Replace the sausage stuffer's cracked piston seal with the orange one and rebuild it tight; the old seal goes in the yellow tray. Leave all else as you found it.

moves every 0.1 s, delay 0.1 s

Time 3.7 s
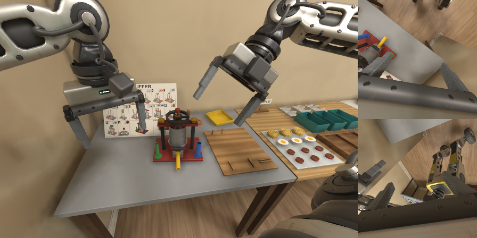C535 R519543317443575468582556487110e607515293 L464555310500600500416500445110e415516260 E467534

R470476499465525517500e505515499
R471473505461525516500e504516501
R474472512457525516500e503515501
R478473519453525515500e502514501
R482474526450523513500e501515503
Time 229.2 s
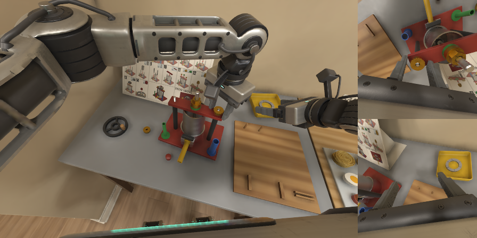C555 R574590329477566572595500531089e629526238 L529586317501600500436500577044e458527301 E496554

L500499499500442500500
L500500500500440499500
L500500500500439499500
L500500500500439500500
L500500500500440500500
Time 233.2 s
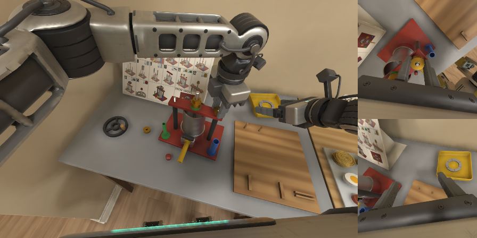C555 R574590329477566572595500531089e629526237 L528586317500600500515500401028e459525301 E496554

L501499499500561500500
L501499499500560500500
L501499498500560500500
L501499498500561500500
L501499498500561501500
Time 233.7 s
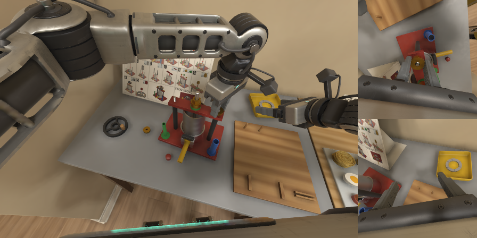C555 R574590329477566572595500531089e629526237 L528586317500600500418500443028e458526301 E496554

L501499498500561501500
L501499498500561500500
L500499498499562500500
L500499500500563501500
L501499500500558501500
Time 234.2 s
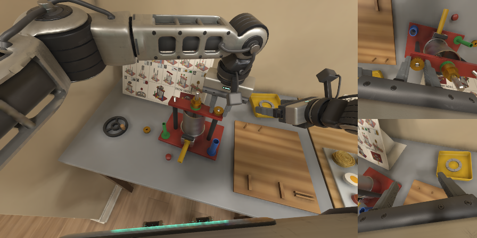C555 R574590329477566572595500531089e629526237 L529586317500600500418500557029e459527301 E496554

L501500500500538500500
L501500499
hold
hold
L501500499500500500515
hold
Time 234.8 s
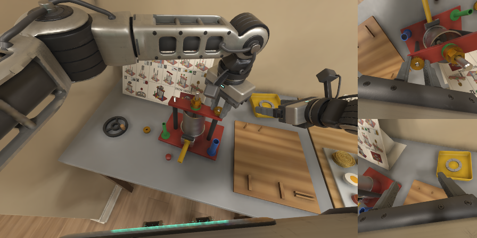C555 R574590329477566572595500531089e629526237 L529586317500600500441500581028e459527301 E496554

hold
hold
L499500500500487500500
L499500500500465500500
L500500501500449500500
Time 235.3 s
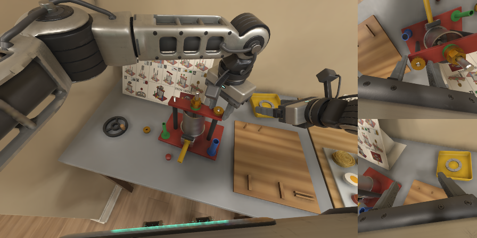C555 R574590329477566572595500531089e629526237 L529586317500600500436500577043e459527301 E496554

L500500501500443500500
L500500500500442500500
L500500500500442499500
L500500500500455499460
L499500500500478500460
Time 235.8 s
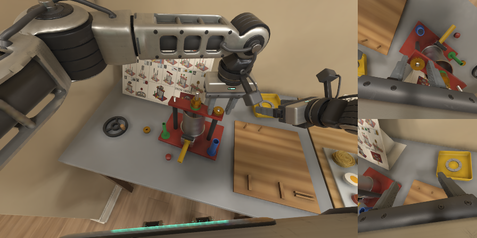C555 R574590329477566572595500531089e629526238 L529586317500600500401500487043e459526301 E496554

L500500500500494500471
hold
L500500500500509500500
L500500500500526500500
L500500500500540500500
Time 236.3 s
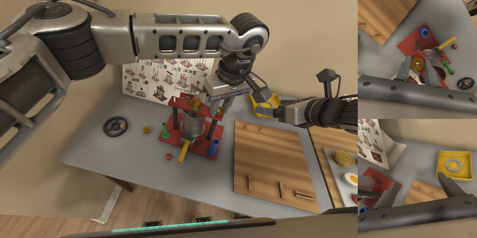C555 R574590329477566572595500531089e629526238 L529586317500600500404500471029e459526301 E496554

L500500500500544500500
L500500500500544500500
L500500500500545500500
L501500500500545500500
L501500500500544501500
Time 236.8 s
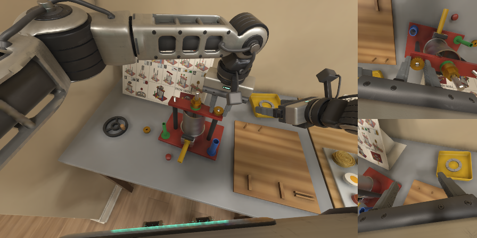C555 R574590329477566572595500531089e629526238 L529586317500600500415500552029e458527301 E496554

L501500499500536500500
L501500499500519500500
hold
hold
L501500499500500500519
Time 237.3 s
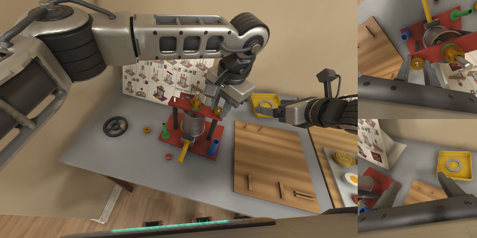C555 R574590329477566572595500531089e629526237 L529586317500600500442500581028e459527301 E496554

hold
hold
hold
L499499500
L499493500
L499485500500499500500
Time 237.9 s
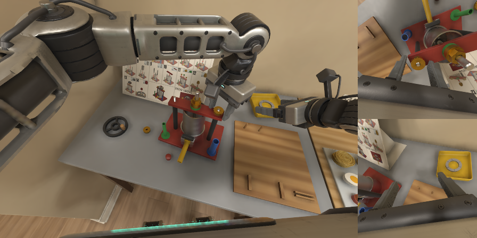C555 R574590329477566572595500531089e629526238 L529585317500600500442500581047e459526301 E496554

L498471500500494500500
L494461499500488500500
L486464497500485500500
L476474496500484500500
L464492494500480500500
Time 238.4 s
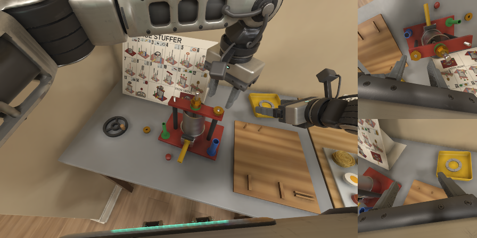C555 R574590329477566572595500531089e629526238 L524569316500600500428500570047e452517301 E496554

L455509493500476500500
L451523494500472500500
L450531496499470500500
L451535501499470500500
L451536506500470500500
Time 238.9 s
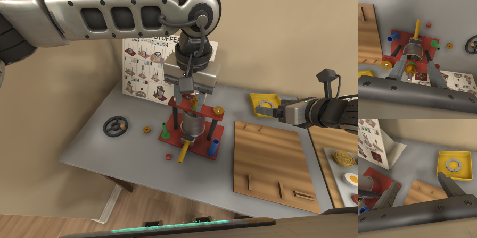C555 R574590329477566572595500531089e629526238 L503576313500600500406500534047e432521301 E496554

L453536512500472500500
L456537516500474500500
L459539520500476500500
L461541522500479500500
L465545521500482500500
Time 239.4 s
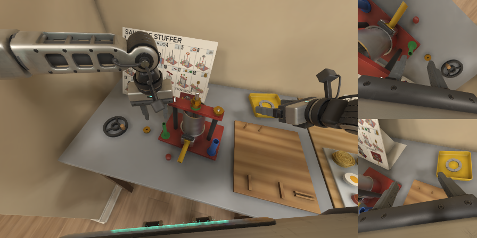C555 R574590329477566572595500531089e629526237 L478596320500600500401500483047e411531295 E496554

L471548519500485500500
L480548513500489500500
L488544508500492500500
L495533504
L499521501501498500500
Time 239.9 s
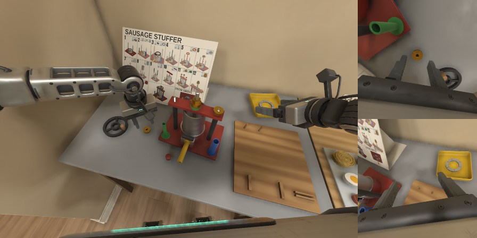C555 R574590329477566572595500531089e629526237 L464621328500600499409500459047e407543291 E496554

L501510500
hold
hold
hold
hold
L499506501
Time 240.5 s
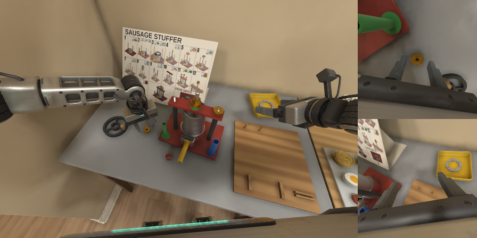C555 R574590329477566572595500531089e629526238 L464627328500600500410501457047e408546291 E496554

L499512501500501501500
L500514500
L500512500500500500500
L500507500
L500502500500500500460
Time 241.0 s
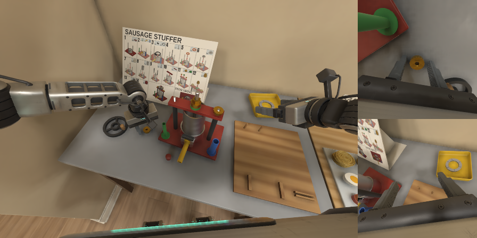C555 R574590329477566572595500531089e629526238 L464632328500600500410500457047e410548291 E496554

L500500501500500500460
L500500500500500500471
L500500500
L500499500
L500495500
L500489500500499500500
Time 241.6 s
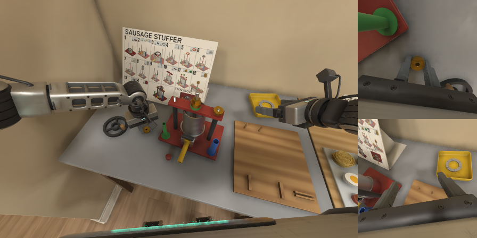C555 R574590329477566572595500531089e629526238 L464632328500600500409500458028e410549291 E496554

L500482500500492500500
L501476500500484500500
L503471501500473500500
L505470500500465500500
L506471500500461500500e500487503
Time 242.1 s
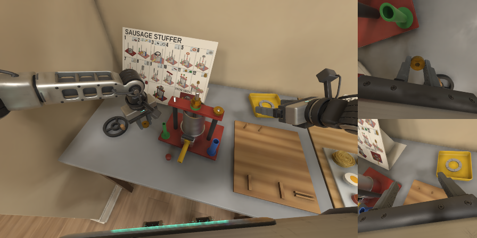C555 R574590329477566572595500531089e629526238 L465619329500600500431500427028e407543291 E496554

L507474500500459500500e501488503
L509476500500459500500e502490503
L510478500500459500500
L510479501500458500500
L510480500500458500500
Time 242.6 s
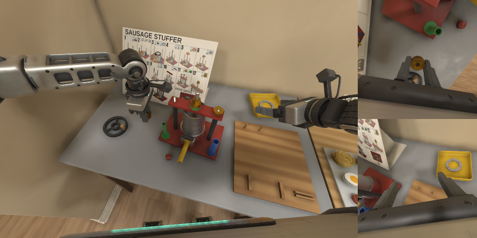C555 R574590329477566572595500531089e629526238 L470606329499600500501500400028e409538293 E496554

L510481501501459500500
L511482501501459500500
L511482501500459499500
L511483500500459499500
L511483500500459500500
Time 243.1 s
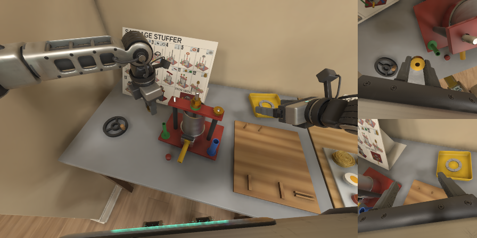C555 R574590329477566572595500531089e629526238 L475596329500600500569500428028e412536295 E496554

L510483500500458500500
L511482501500458500500
L511482501500459500500
L511482501500459500500
L511482500500459500500
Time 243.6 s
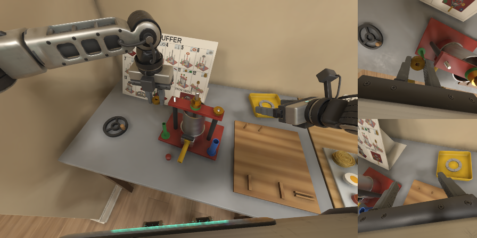C555 R574590329477566572595500531089e629526237 L481587330500600500599500489028e416533297 E496554

L511482500500459500500e509487504
L511481500500458500500e511488504
L512480501501458500500e511490503
L513480501501459500500
L514480501500460500500
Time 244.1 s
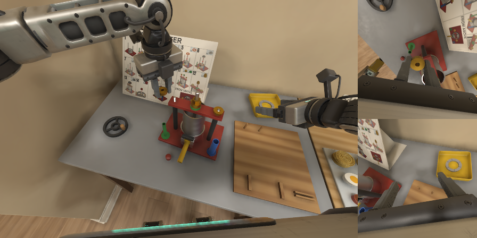C555 R574590329477566572595500531089e629526238 L487576330500600500575500567028e423527299 E496554

L515481500500462500500
L515489500500467500500
L514500501500473500500
L510512501500475500500
L505521500500476499500
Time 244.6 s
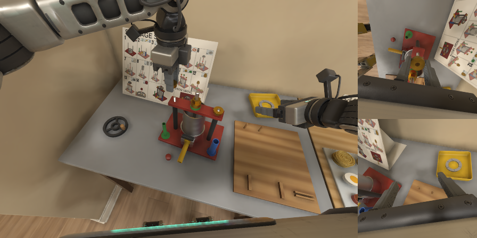C555 R574590329477566572595500531089e629526238 L495573330499600500525500597028e430525301 E496554

L501521500500485499500
L500516500500494500500
L500509500
hold
hold
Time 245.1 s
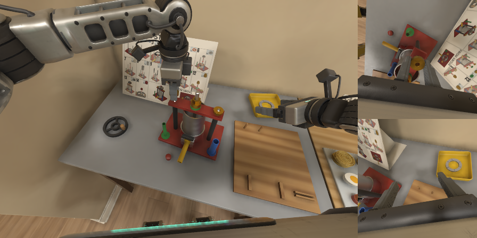C555 R574590329477566572595500531089e629526238 L495581330500600500511500599028e430529301 E496554

hold
L500502500
L501505500
L500508500
L500510500
L500510500
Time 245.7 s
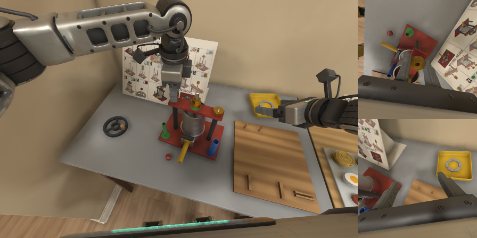C555 R574590329477566572595500531089e629526238 L495584330500600500511500599028e430530301 E496554

L500508500
L500504500
hold
hold
L499501500500525500500
L499501500500550500500
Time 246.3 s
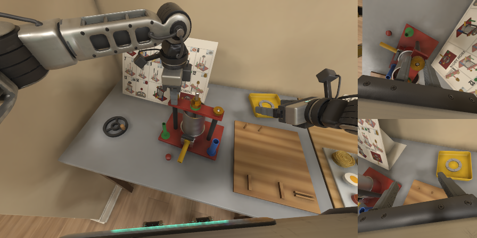C555 R574590329477566572595500531089e629526238 L495585330500600500511500599028e430531301 E496554

L499501500500560500500
L499501500500560500500
L499501501500560500500
L500501501500561501500
L500501501500561501500
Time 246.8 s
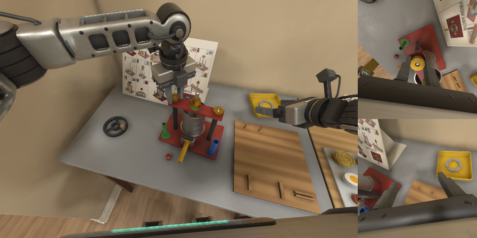C555 R574590329477566572595500531089e629526238 L495586330500600500590500543028e429531301 E496554

L500501501500561500500
L500501501500561500500
L501501501500561500500
L501501501500560500500
L501501501500560500500
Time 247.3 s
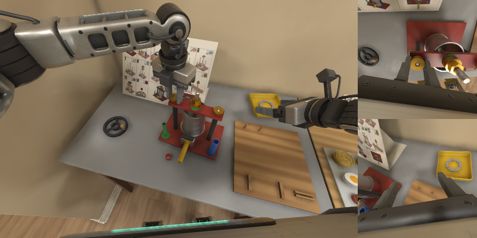C555 R574590329477566572595500531089e629526238 L495586330500600500578500437028e429530301 E496554

L502501501500561500500
L502501500500561500500
L502501500500561500500
L502501500500561500500
L502501499500561500500
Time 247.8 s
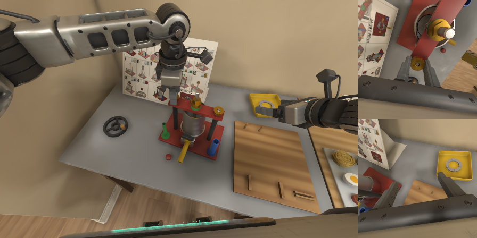C555 R574590329477566572595500531089e629526238 L495586330500600500478500402028e429530301 E496554

L502501499500561500500
L502501499499561501500
L501501499499561501500
L501501498499561500500
L501500498499561500500
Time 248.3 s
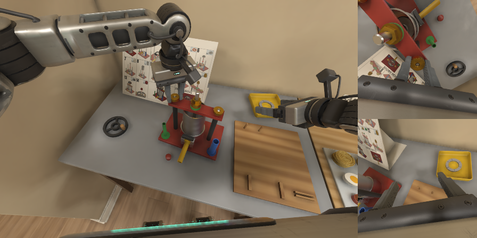C555 R574590329477566572595500531089e629526238 L495586331500600500401500488028e429529301 E496554

L501500498499561501500
L500500498500557501500
L500500498500536501500
L500500499500514501500
hold
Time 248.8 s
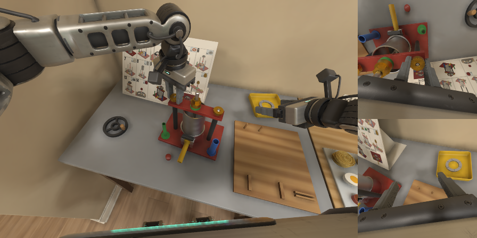C555 R574590329477566572595500531089e629526237 L495586331500600501426500567028e429529301 E496554

hold
L500500499499500500516
hold
L500500499500499501500
L500500500
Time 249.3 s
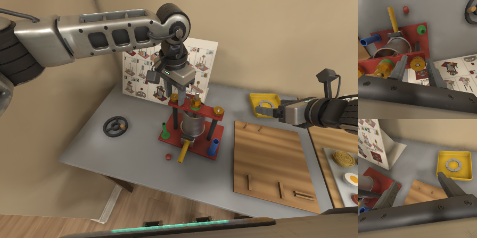C555 R574590329477566572595500531089e629526238 L495586330500600500428501569044e430529301 E496554

L500500500500496500500
L499500500500475500500
L500500500501453500500
L500500500501442500500
L500500500500440499500
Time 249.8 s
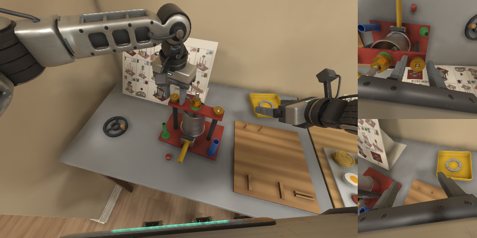C555 R574590329477566572595500531089e629526238 L495586330500600500408500540044e430529301 E496554

L500500500500439499500
L500500500500439500500
L500500500500440500500
L500500500500440500500
L500500500500440500500
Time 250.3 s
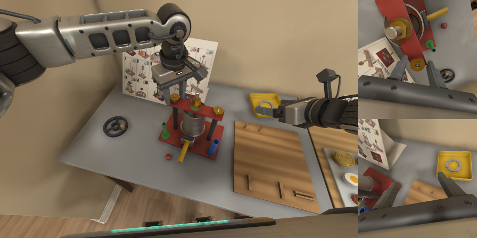C555 R574590329477566572595500531089e629526238 L495586330500600500432500427044e430530301 E496554

L500500500501439500500
L500500500501439500500
L500500500500440499500
L500500500500440499500
L500500500500439500500e500498500
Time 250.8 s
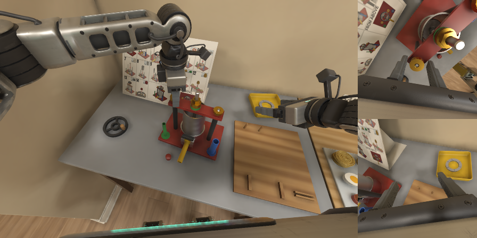C555 R574590329477566572595500531089e629526238 L495586330500600500525500403044e430531301 E496554

L500500500500439500500
L500500500501440500500
L500500500501440500500
L500500500500440500500
L500500500500439500500
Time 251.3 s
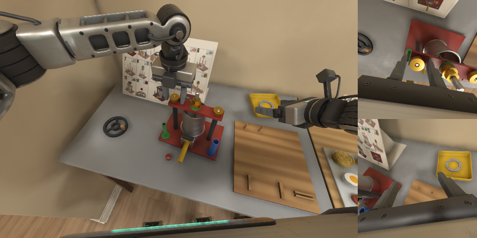C555 R574590329477566572595500531089e629526238 L495586330500600500600500491044e429531301 E496554

L500500500500439500500
L500500500500440500500
L500500500500440500500
L500500500501440500500
L500500500501443500460
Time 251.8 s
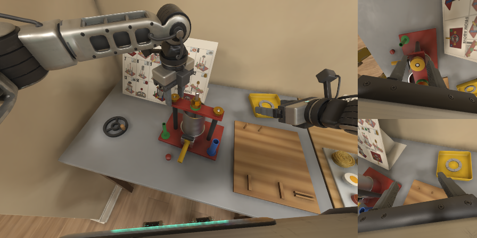C555 R574590329477566572595500531089e629526238 L495586330500600500561500579044e430531301 E496554

L500500500500464500460
L500500500500487500465
hold
L500500500500504500500
L500500500499525500500
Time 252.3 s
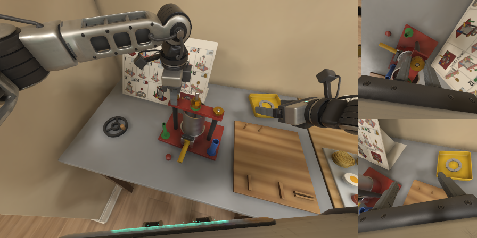C555 R574590329477566572595500531089e629526238 L495586330499600500511500599028e430532301 E496554

L500500500499547500500
L500500500500558500500
L500500500500560500500
L500500500500561500500
L500500500500561500500
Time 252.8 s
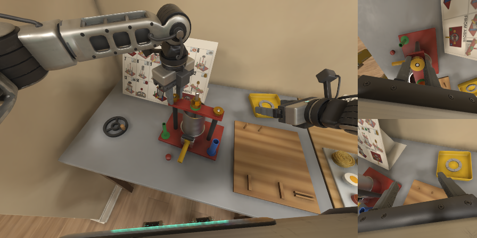C555 R574590329477566572595500531089e629526238 L495586330500600500579500562028e430531301 E496554

L500500500499561501500
L500500500499560501500
L500500500500560500500
L501500500500561500500
L501500500500561500500
